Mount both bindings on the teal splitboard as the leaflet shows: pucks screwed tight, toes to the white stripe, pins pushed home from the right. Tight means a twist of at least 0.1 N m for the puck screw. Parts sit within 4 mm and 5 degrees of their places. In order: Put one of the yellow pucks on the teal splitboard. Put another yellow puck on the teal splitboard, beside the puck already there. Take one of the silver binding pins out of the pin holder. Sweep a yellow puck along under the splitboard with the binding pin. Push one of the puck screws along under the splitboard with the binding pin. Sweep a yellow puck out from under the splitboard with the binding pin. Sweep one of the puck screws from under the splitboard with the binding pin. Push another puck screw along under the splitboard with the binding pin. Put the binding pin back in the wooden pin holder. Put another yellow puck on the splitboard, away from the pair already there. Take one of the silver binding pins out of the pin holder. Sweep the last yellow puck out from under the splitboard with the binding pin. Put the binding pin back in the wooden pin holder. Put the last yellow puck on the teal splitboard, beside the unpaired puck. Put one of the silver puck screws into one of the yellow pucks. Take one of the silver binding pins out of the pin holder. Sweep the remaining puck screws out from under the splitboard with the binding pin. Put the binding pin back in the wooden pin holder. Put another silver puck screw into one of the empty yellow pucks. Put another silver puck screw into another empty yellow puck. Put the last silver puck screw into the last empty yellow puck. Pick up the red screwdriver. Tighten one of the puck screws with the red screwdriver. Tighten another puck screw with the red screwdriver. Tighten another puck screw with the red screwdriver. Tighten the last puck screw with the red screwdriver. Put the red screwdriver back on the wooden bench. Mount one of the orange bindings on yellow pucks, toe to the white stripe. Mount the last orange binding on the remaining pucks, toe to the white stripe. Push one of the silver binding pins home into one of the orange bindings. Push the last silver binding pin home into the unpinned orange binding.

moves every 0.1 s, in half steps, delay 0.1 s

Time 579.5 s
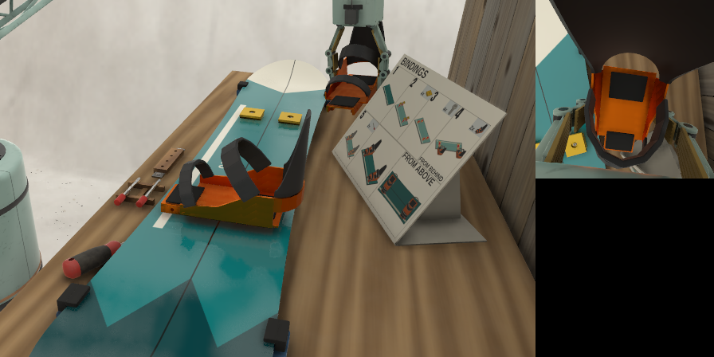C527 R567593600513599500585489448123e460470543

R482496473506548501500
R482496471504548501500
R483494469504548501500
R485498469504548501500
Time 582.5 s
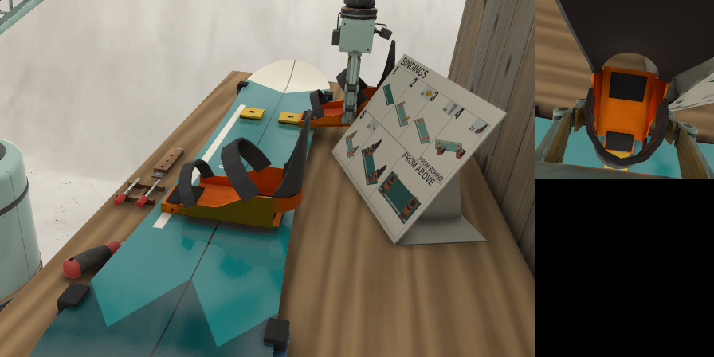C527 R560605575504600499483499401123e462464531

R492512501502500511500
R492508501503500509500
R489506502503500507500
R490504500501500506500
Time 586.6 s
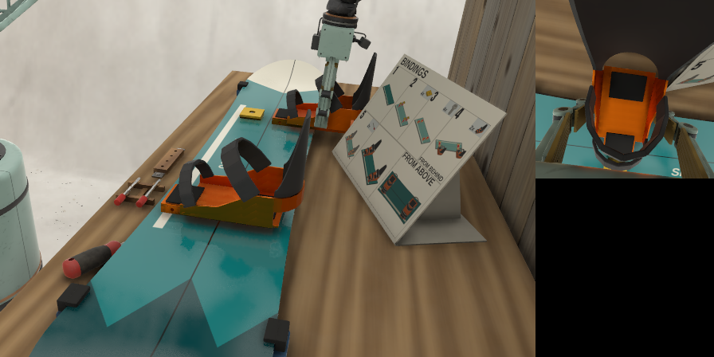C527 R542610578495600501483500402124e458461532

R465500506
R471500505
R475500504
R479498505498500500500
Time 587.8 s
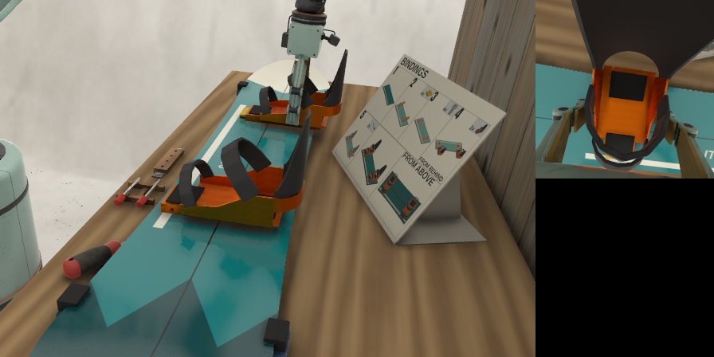C527 R523611581496600500483500402124e448452535

R466496507
R473496506
R477496504
R481496503
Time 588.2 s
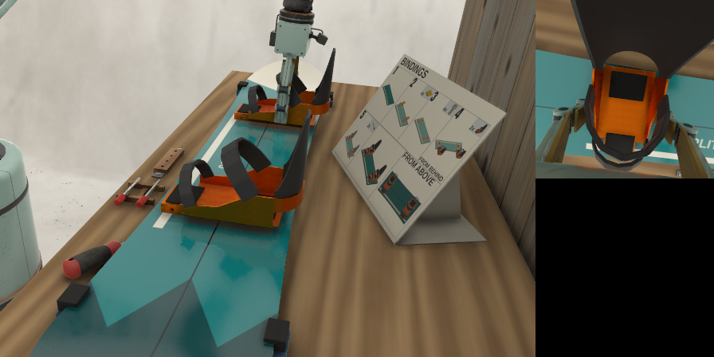C527 R516611582496600500483500402123e443448535

R485496504
R487496504
R489496502
R492496501
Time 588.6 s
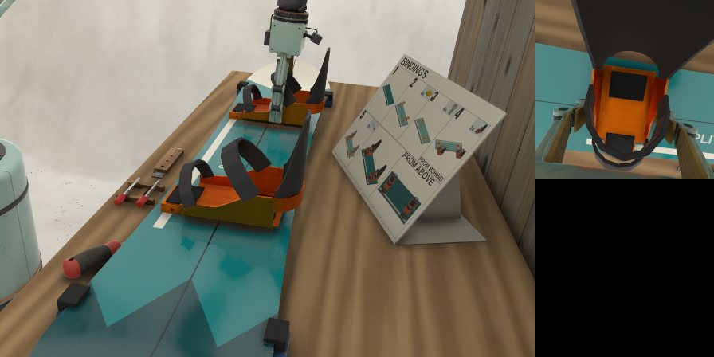C527 R513611583496600500483499401123e442447536

hold
hold
R496496501
R500500500500502500523
hold
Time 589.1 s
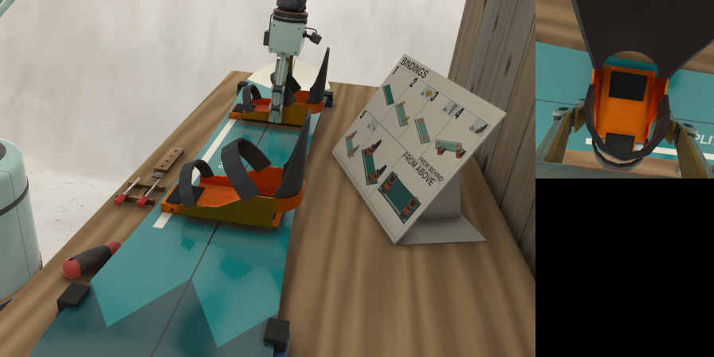C527 R513611583496600500483499401123e442447536

hold
hold
hold
hold
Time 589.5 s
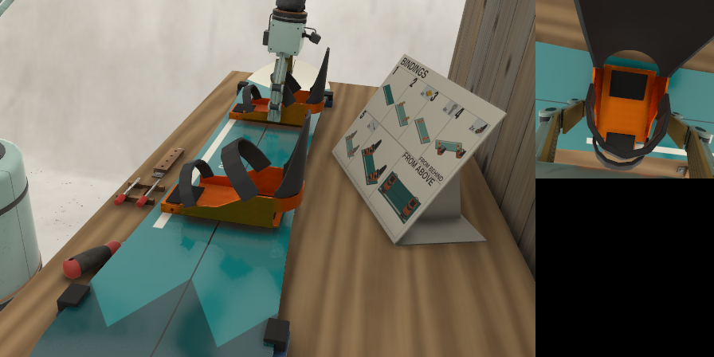C527 R513611583496600500483500401147e441447536

R500496500
R502476500
R502452500
R500424498
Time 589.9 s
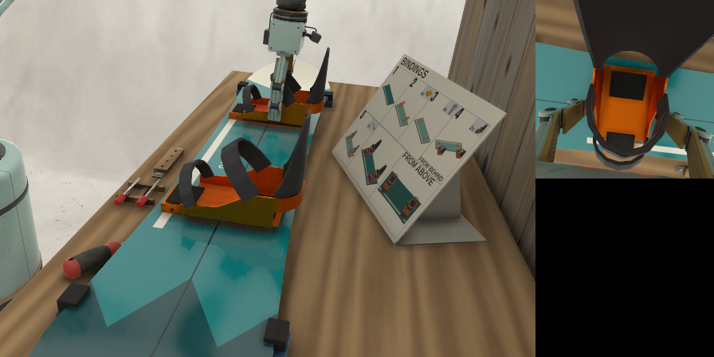C527 R513609583496600500483500402147e441447535

R500408500
R502394500500500502500
R504394501
R502398498
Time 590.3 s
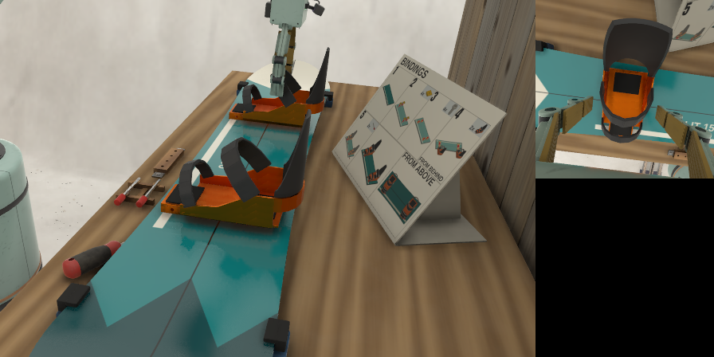C527 R513590583497600501483500402147e433439531

R500402500
R500420500
R500440500
R502466500
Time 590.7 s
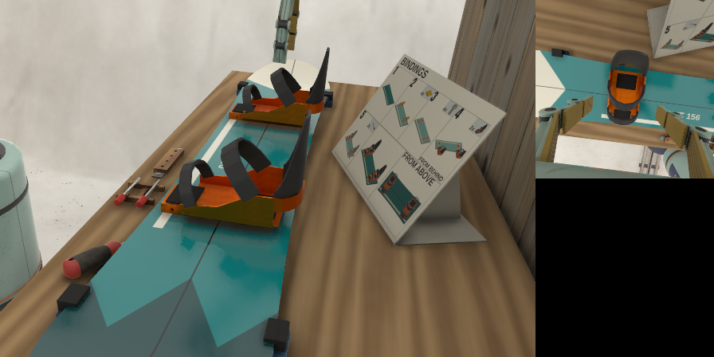C527 R513570583496600501483500402147e427433526

R502484500
hold
R500498500
hold
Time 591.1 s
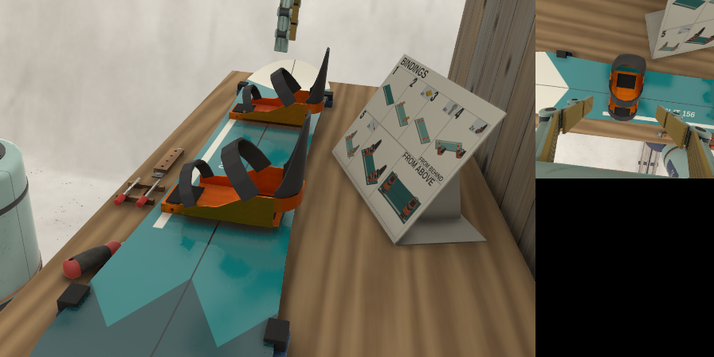C527 R514565583496600500483500402147e426432525

R500500500
B500502500
B500510500
B501523500
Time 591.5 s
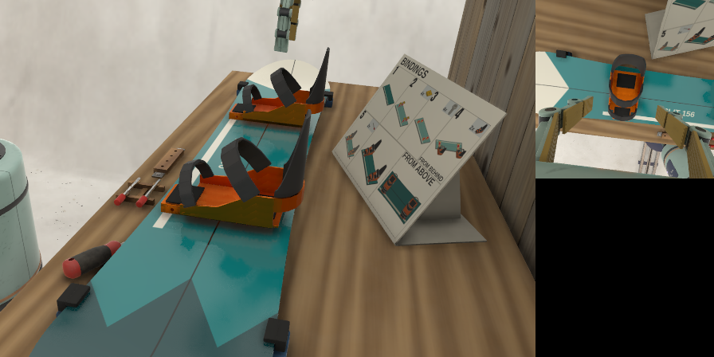C527 R514565583496600500483499402147e426432525

B502538501
B502546501
B501546501
B501538500
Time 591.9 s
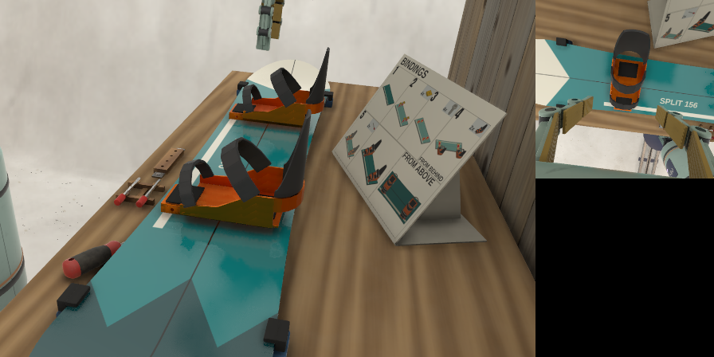C527 R500565585495600500483499401147e412432528

B501525500
hold
hold
hold
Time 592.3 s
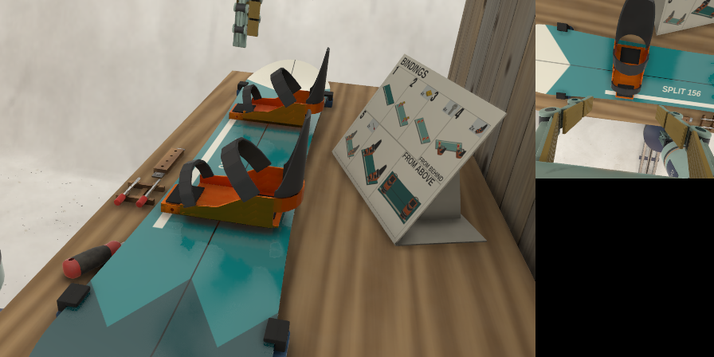C527 R488564587496600500483499401147e400432530

hold
hold
hold
R489508478506506503500
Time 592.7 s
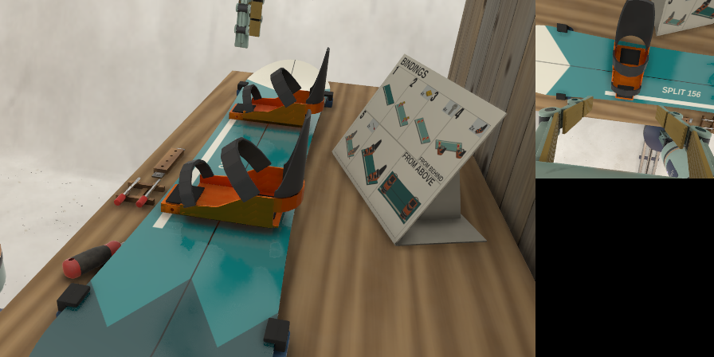C527 R489565587496600500483499401147e401432530

R479516454511514508500
R468522426516522511500
R460528412520528513460
R456530399520532515460
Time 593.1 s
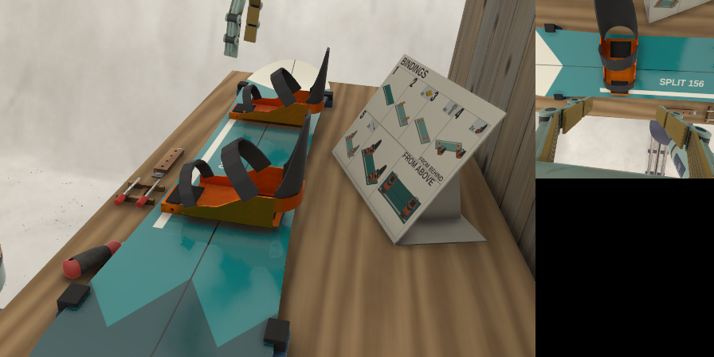C527 R484569576491599509471506404147e400429523

R454530399522532516460
R454532399522530516460
R454532397519530517460
R456534399519530517460
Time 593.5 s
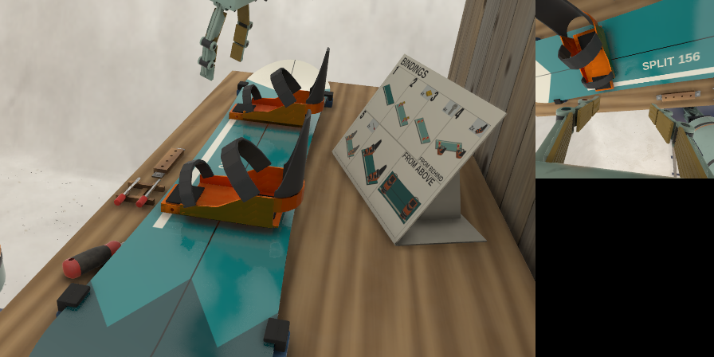C527 R474575555486595529449518416111e397423505

R456534401519530517460
R456532401519530517460
R457532404517528517460
R457530406515528517468
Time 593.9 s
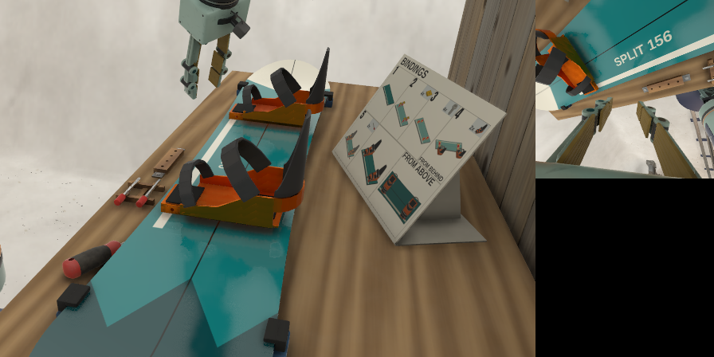C527 R464582534484586548429524434053e398422489

R459530408515526517500
R458530410515526517500
R460532412515526517500
R460528414516524515500
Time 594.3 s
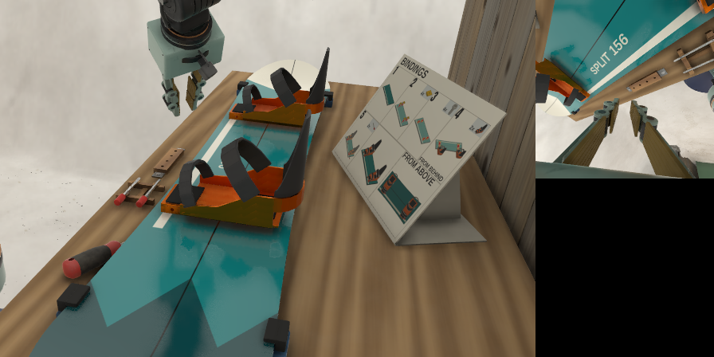C527 R456589514488577563414524455028e402424472

R463530415516524515500
R463528415516524515500
R461530417513522516500
R461528417513522516500
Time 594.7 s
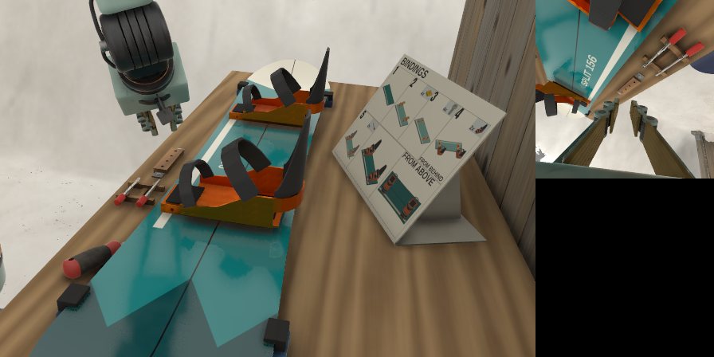C527 R447595496495566575405520476028e407430452

R463530417516522515500
R463528415516524515500
R463530417516524515500
R461528417516522515500
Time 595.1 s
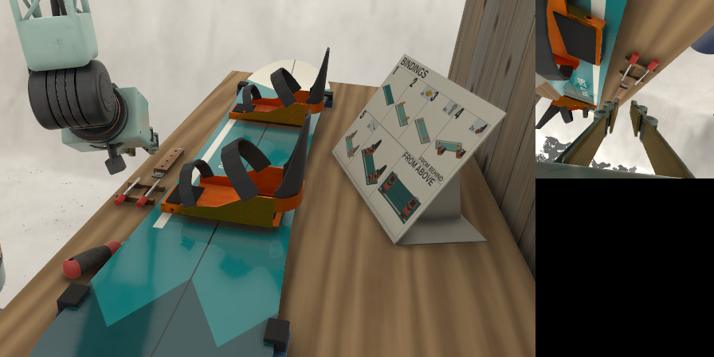C527 R439600478505555583401513497028e409439428

R463530417516522515500
R466526425514520514500
R472522439510516512500
R482516461507508507500
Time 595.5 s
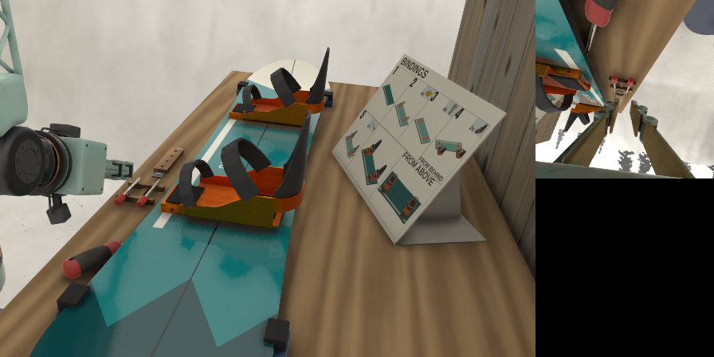C527 R432606461516545588401503516028e406450403

R491510480501502504500
R497504493499500504500
hold
hold
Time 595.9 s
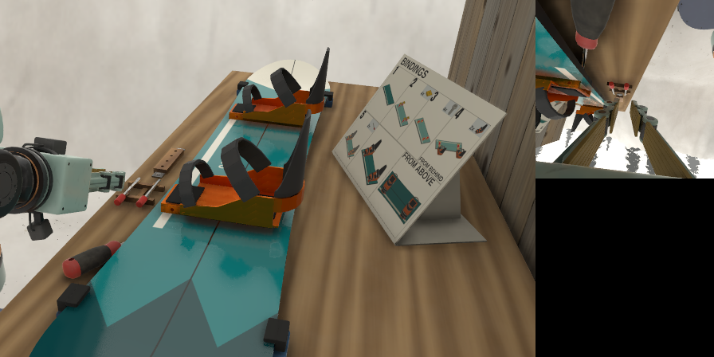C527 R430607457518543588402500520028e404454395

hold
hold
hold
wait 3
R502500500
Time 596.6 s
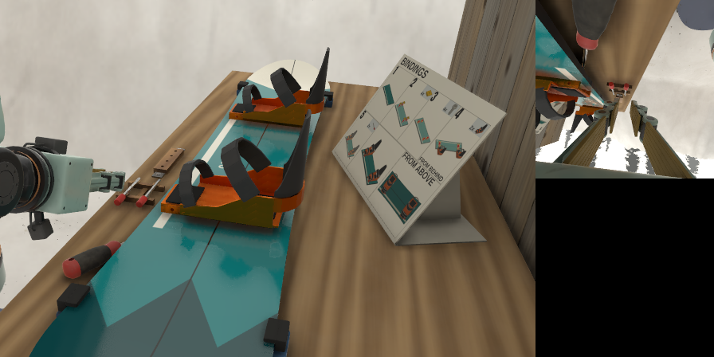C527 R430607457517544588402500519028e404454395

hold
hold
hold
R504526511500498500500
R507550521500496500500
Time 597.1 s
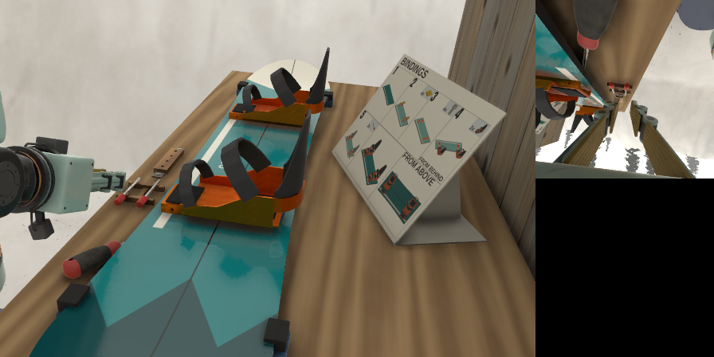C527 R430607457517544588402500519028e404454396

R509554522500496500500
R503540517
R502528511
R501520506498500500500
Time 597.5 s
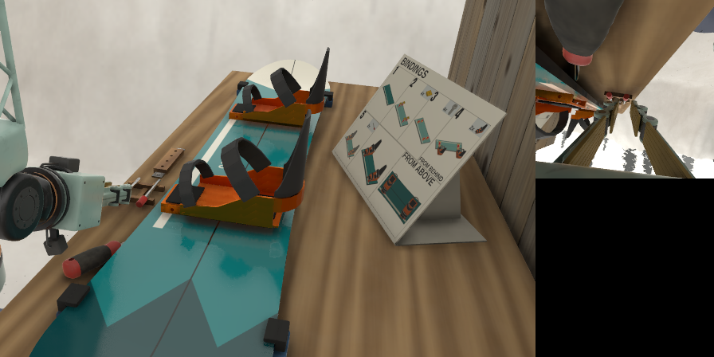C527 R432618462515543589401500516028e414464392

hold
hold
hold
R500500502500500500472
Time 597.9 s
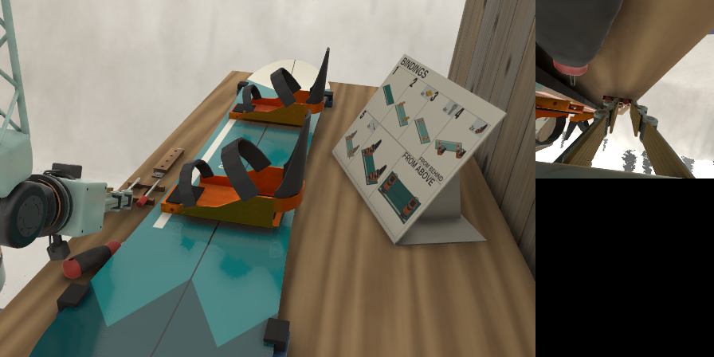C527 R432620462515544589401500516028e414465392

hold
R500500500
hold
hold
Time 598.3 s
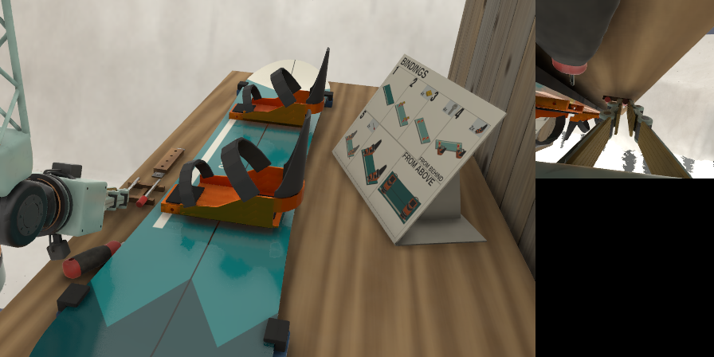C527 R432620462515544589401500516013e414465392

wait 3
R500476500
R503452494
R513446472
R528458444
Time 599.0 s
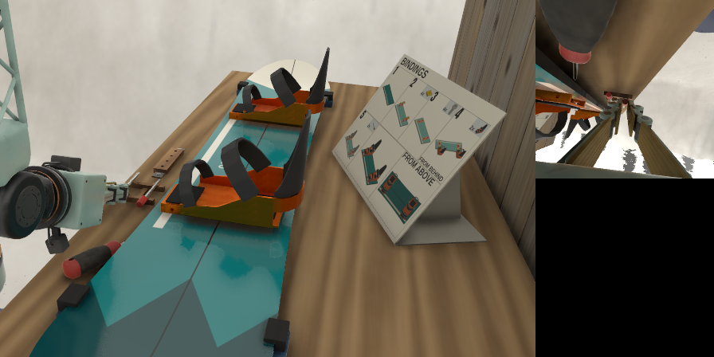C527 R432615462515544589401500516012e411460395

R540474419
R548488407
R551492399502502498500
R551494399
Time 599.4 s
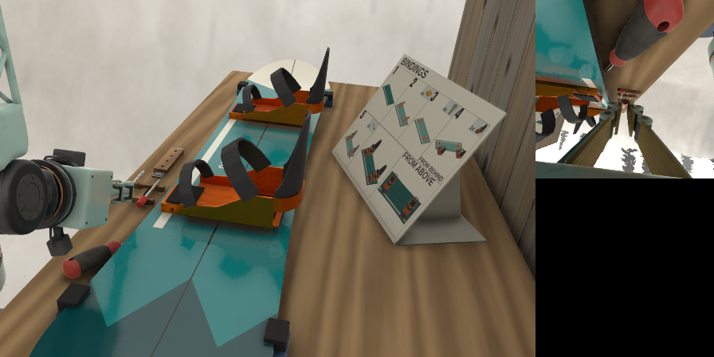C527 R439608447514544589401500515012e406457394

R549494399
R549494401500504498500
R548498409
R541506422
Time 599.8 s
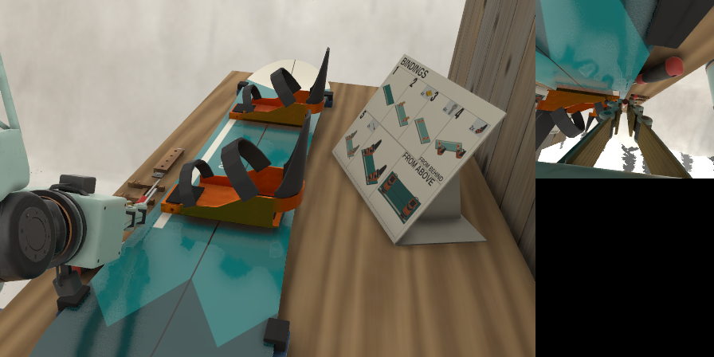C527 R450606425514544589401500515012e405462387

R528522454
R514534488
R507532507500504500500
R501520506
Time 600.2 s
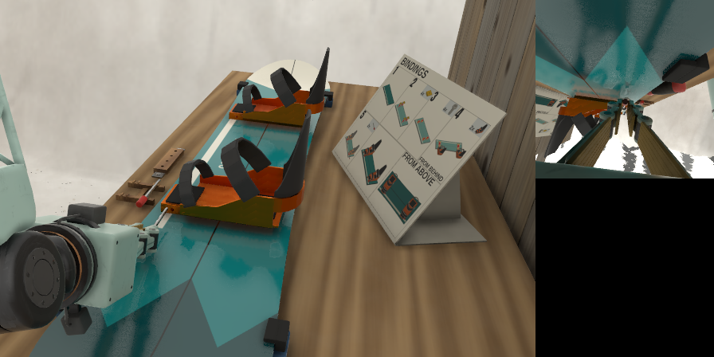C527 R456610415515543589401500516012e408469382

R500508502498502500500
R500502500
hold
hold
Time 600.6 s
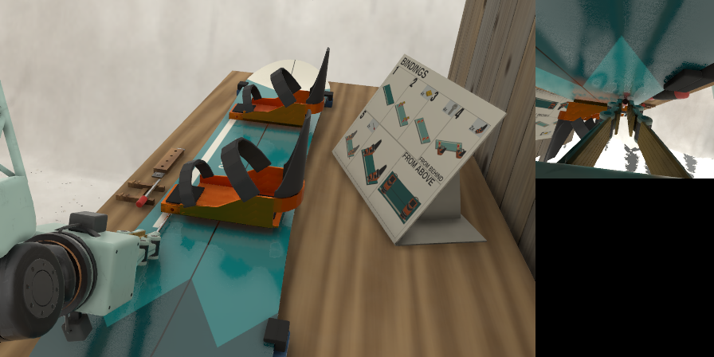C527 R456612416516544588402500518012e408470381

hold
hold
hold
R500502510
R501502520
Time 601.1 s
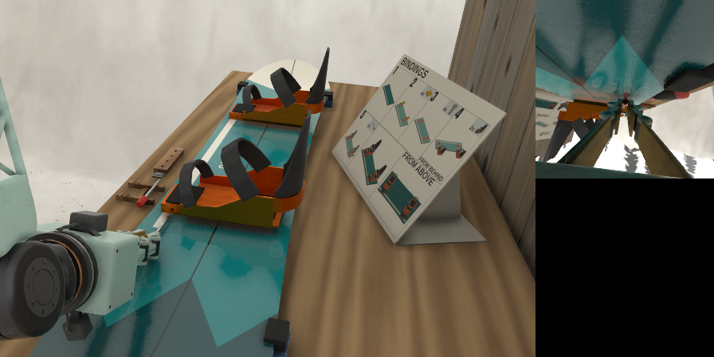C527 R456612416516544588402500518012e408470381

R500502522
R501500516
R502500514
R502500512
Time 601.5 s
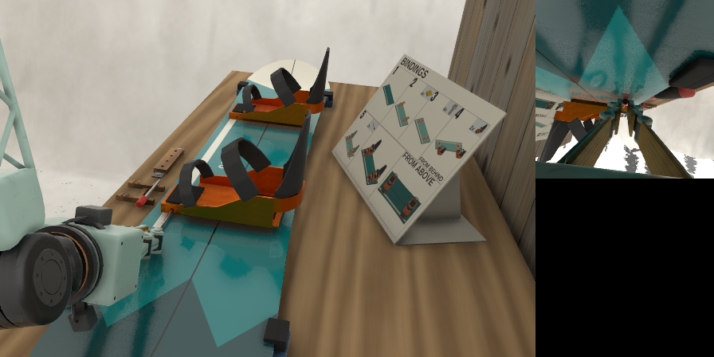C527 R457613420516544588402500518012e409469383

R501500508
hold
hold
hold
R502500511
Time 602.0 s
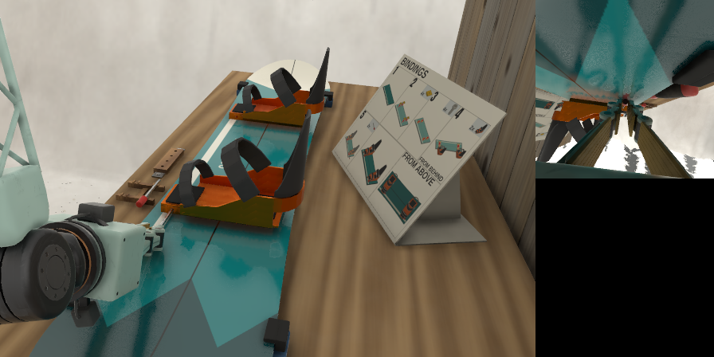C527 R457613422516544588402500518012e410469384

R504500523
R506500536
R506500539
R507500544
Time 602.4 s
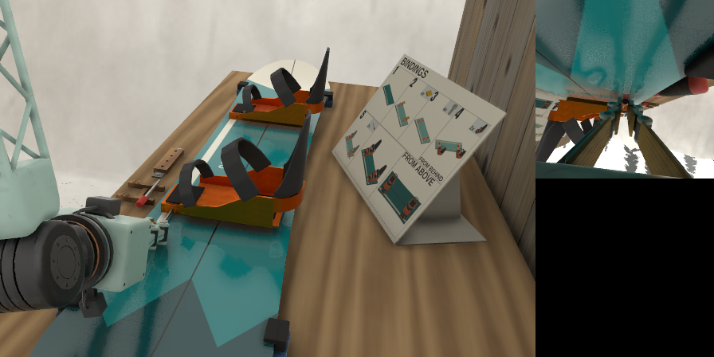C527 R458613427516544588402500517012e411468386

R507498544
R507498542
R506500536
R503500531502500500500
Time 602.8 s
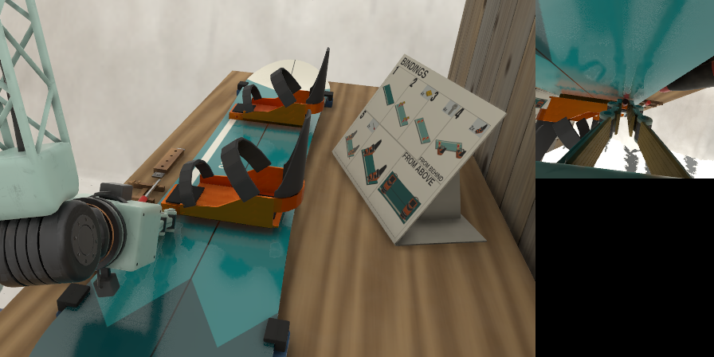C527 R459613436516544588402500518012e414466391

R502500527
R501500518
R502500514
R500500510
